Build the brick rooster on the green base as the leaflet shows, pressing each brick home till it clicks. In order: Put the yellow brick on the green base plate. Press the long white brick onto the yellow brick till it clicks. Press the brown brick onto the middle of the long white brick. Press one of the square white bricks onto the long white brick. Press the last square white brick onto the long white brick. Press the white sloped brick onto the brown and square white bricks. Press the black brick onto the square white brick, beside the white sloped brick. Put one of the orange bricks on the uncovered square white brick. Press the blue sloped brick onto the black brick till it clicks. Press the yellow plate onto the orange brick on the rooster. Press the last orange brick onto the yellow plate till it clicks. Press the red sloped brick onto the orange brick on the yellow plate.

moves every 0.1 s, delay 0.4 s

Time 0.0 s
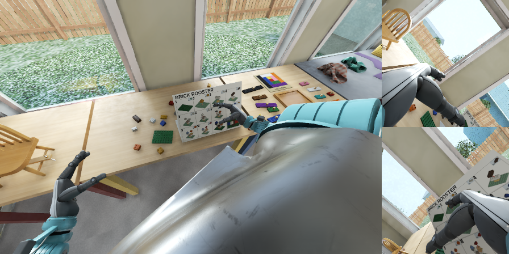C555 R532620357401501489489497599096t515488623i521606624m504606625e603580286 L421597283560489579579496439096t515512623i521394624m504394625e418597160 E459554

hold
R491495504503500499500
R478487509507500496500
R467480513510500494500
R462476515512500493500
R460473515514501492500
R459471515515503491500
R460469515514504491500
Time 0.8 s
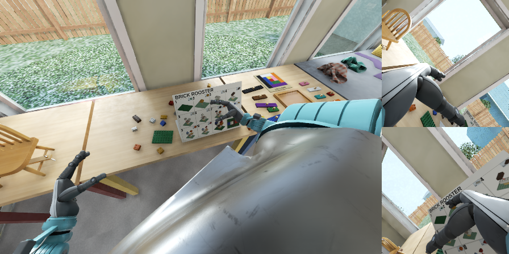C555 R522614361401508489488487598096t515488623i521606624m504606625e602580288 L421597283560489579579496439096t515512623i521394624m504394625e418597160 E459554

R462470515514504491500
R465470515513505491500
R466469516513507490500
R469471517512509489500
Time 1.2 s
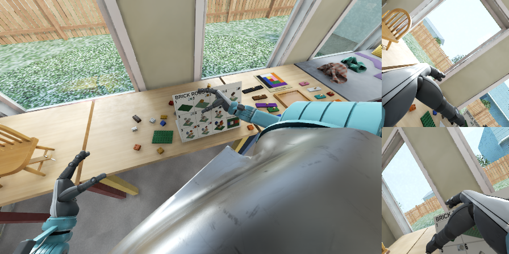C555 R507603367402521495489470595096t515488623i521606624m504606625e599583294 L421597283560489579579496439096t515512623i521394624m504394625e418597160 E459554

R472473518510510490500
R476475519508511490500
R479477520506513489500e483497527
R482481522504514489500e481494529
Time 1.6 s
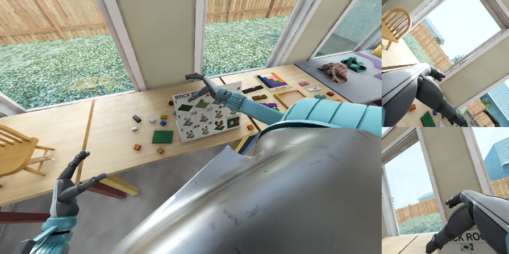C555 R492591375407535510492454588096t515488623i521606624m504606625e593585302 L421597283560489579579496439096t515512623i521394624m504394625e418597160 E459554

R484483523503514489500
R486487523501514489500
R488490523499515489500
R489492523497515489500
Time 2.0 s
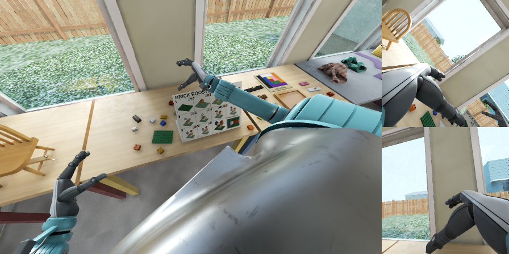C555 R483582384417547529500446584096t515488623i521606624m504606625e585584313 L421597283560489579579496439096t515512623i521394624m504394625e418597160 E459554

R490494521496514490500
R491495519496514490500
R492495517496514490500
R494495512496511492500
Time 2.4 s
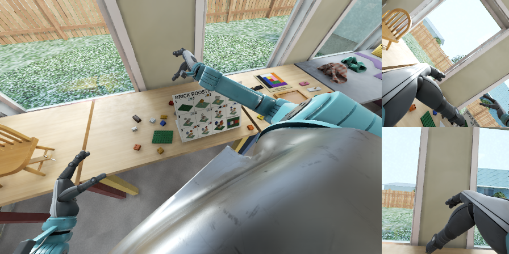C555 R478577395433559545509446584096t515488623i521606624m504606625e573583324 L421597283560489579579496439096t515512623i521394624m504394625e418597160 E459554

R497497506
hold
hold
hold
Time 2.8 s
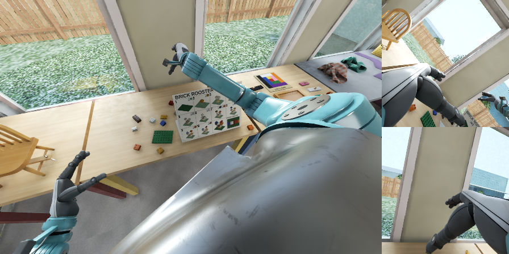C555 R476576402452570552518450585096t515488623i521606624m504606625e558582330 L421597283560489579579495439096t515512623i521394624m504394625e419597160 E459554

hold
E508499
E528497
E558494
E590490
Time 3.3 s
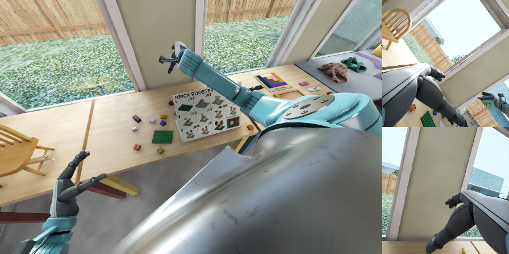C555 R476576403453571552518450585096t515488623i521606624m504606625e557582330 L421597283560489579579496439096t515512623i521394624m504394625e418597160 E459554

E618487
E638485
E649484
E650484
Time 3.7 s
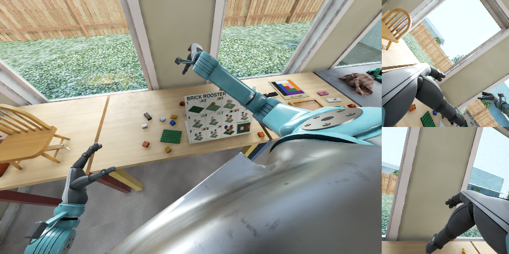C553 R511576403464571561535450579096t515488623i521606624m504606625e576583316 L434597297575489565565496424096t515512623i521394624m504394625e405597177 E471553

E641485
E622487
E595490
E562494
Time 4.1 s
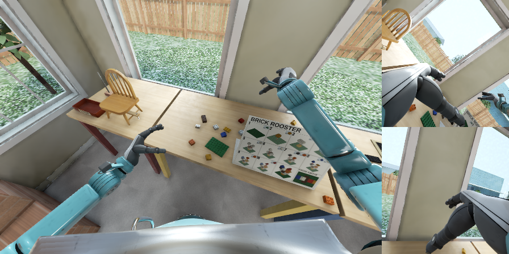C549 R620577352513571569578450537096t515488623i521606624m504606625e613584243 L492599322599489500500496400096t515512623i521394624m504394625e392598250 E511549

hold
hold
hold
hold
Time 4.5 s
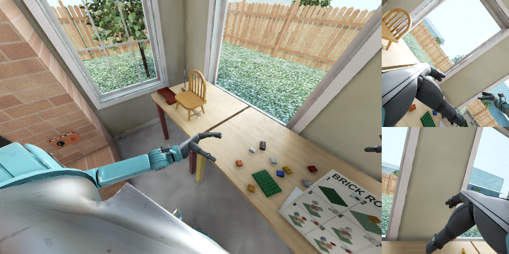C547 R658578293539571559586450503096t515488623i521606624m504606625e608585196 L529600316592489461461496408096t515512623i521394624m504394625e408599289 E535546

hold
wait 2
Lm500502500
Li498500500m500519499
Li496500500m500544485
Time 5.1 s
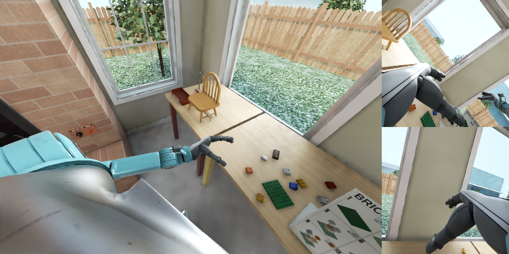C546 R659578289540571558586450501096t515488623i521606624m504606625e607585194 L531600316590489459458496409096t515512623i521394624m504394625e410599291 E536546

Li495500500m501556462
Lm502543456
Li498500500m502519467
Lm501505486
Lm501502493
Lm500500495
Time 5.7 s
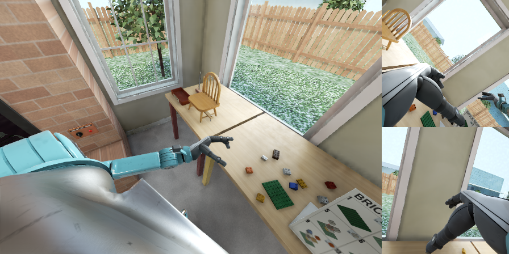C546 R659578289540571558586450501096t515488623i521606624m504606625e607585194 L531600316590489459458496409076t515512623i517395624m505446601e410599291 E536546

L500501501m500500496
L499503503501499501500
L498506507502497503500
L497510512503494506500
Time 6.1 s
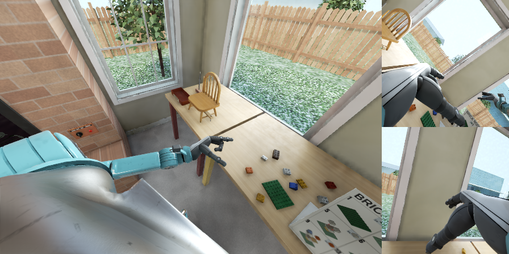C546 R659578289540571558586450501096t515488623i521606624m504606625e607585194 L531600316590489459458496409071t515512623i516395624m506457577e410599291 E536546

L494515516504492508500
L491521520505491510500
L488526522505491513500
L484530523505491516500e498503487
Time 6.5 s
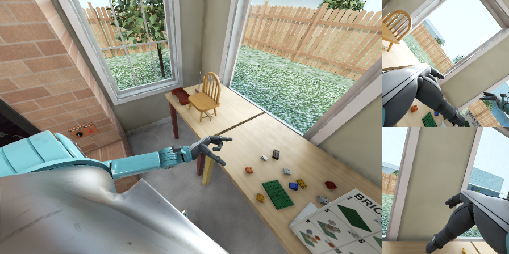C546 R659578289540571558586450501096t515488623i521606624m504606625e607585194 L530602319593494463462496407072t515512623i516395624m506457574e410600290 E536546

L479535523505491519500e499505482
L475540520505493521500e499505480
L469544517504495523500e498503479
L463546511503498524500e497503478
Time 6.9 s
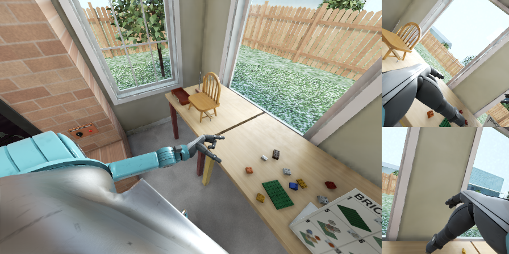C546 R659578289540571558586450501096t515488623i521606624m504606625e607585194 L526612327596511474474497404072t515512623i516395624m506457574e409601286 E536546

L458546504502501524500e497502476
L455546497500504524500e497502475
L452543489498508522500e497500475
L451539482497511520500e497499474
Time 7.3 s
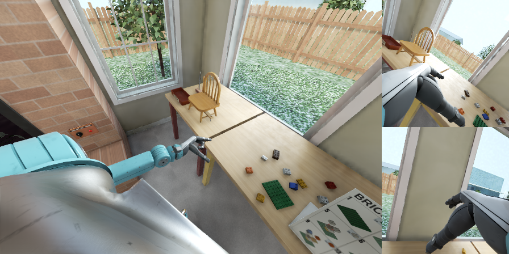C546 R660578289540571558586450501096t515488623i521606624m504606625e607585193 L512633336588545484484496401072t515512623i516395624m506457574e408602277 E536546

L450533476497514516500e497498474
L451526471498517512500e497497475
L453520468498518509500e496495476
L456513467499518505500e496494477
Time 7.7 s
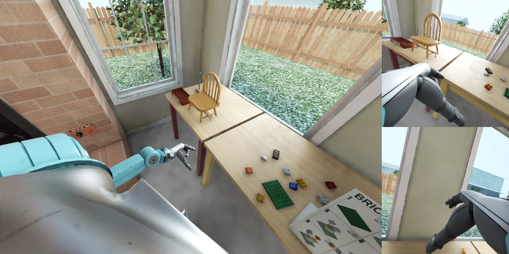C546 R659578289540571558587450501096t515488623i521606624m504606625e607585193 L494651333570568476478489403072t515512623i516395624m506457574e406602267 E536546

L458508467499518502500e497494478
L461502468501517499500e497493479
L465498469502516497500e497492480
L469495472504514495500e497493482
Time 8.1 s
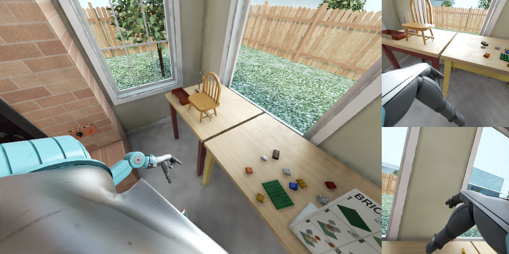C546 R660578289540571558586450501096t515488623i521606624m504606625e607585194 L472661319551576460458481411072t515512623i516395624m506457574e404600256 E536546

L473494476505513494500e497493484
L476493479505511494500e498493487
L480492482505509495500e498494489
L484493486504507496500e499495491
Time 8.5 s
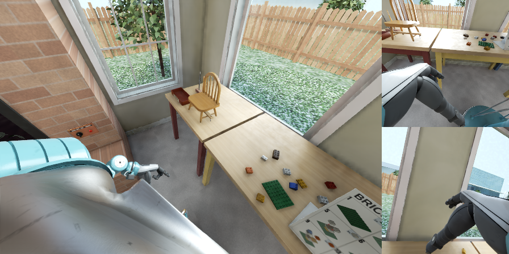C546 R660578289540571558586450501096t515488623i521606624m504606625e607585194 L454661304542576450436486425072t515512623i516395624m506457574e403597247 E536546

L488495490503505496500e499497494
R500500500 L492496494502503497500e499497496
L496498496501502499500
hold
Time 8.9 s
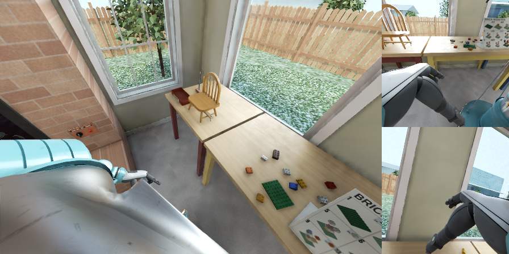C546 R659578289540571558587450501096t515488623i521606624m504606625e607585194 L445658296541577450425496434072t515512623i516395624m506457574e403594241 E536546

hold
hold
L500506500t500499500i500501500
L500511500t500493502i500507502m500500499
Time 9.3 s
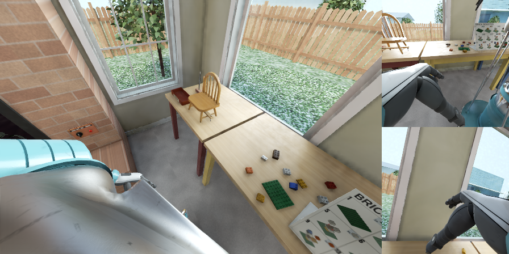C546 R659578289540571558586450501096t515488623i521606624m504606625e607585193 L443657294541577451423500436072t515512623i516395624m506457574e402593240 E536546

L501509500t500498501i499501501m500499500
Lt500499500i499501500m500500501
Li500498500m500500501
hold
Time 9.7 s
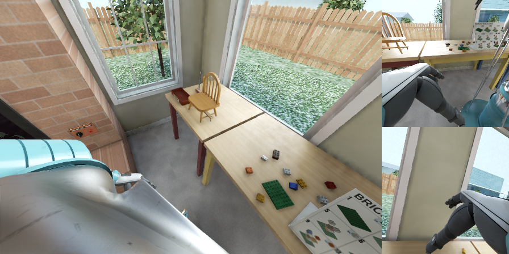C546 R659578289540571558586450501096t515488623i521606624m504606625e607585193 L443659294541577450423500436069t515510623i516397624m506457574e403594241 E536546

Li500498499
B501500496
B503500489
B505499480
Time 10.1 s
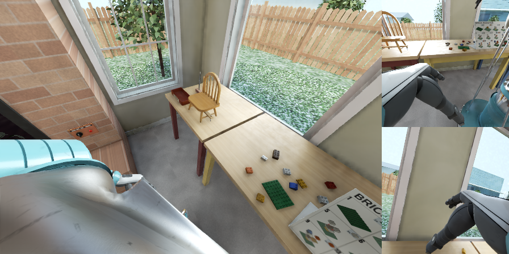C546 R659578289540571558586450501096t515488623i521606624m504606625e607585193 L443660294541577450423500436067t515510623i515398625m506456575e403594241 E536546

B507499472
B509499464
B510498457
B512498451
